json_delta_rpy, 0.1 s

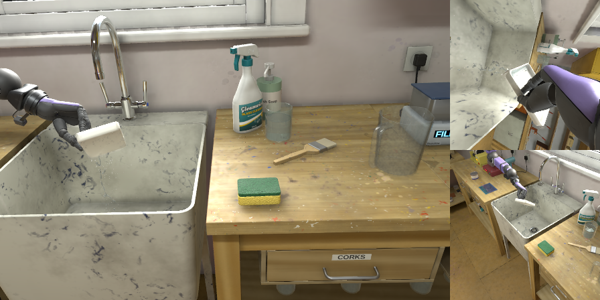R 472 -57 94, 47 -63 -62, 76 65 -9, 0, tips 19 46 122, 23 59 122, 5 52 125, -12 48 118, -27 49 106. Base. Camera 850 -843 488, -2 88 -47, 100 0 -4

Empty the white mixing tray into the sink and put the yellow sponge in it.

{"arm": {"position": {"x": -0.5, "y": -1.3, "z": 3.2}, "rotation": {"roll": -3.9, "pitch": -1.1, "yaw": 2.3}}}
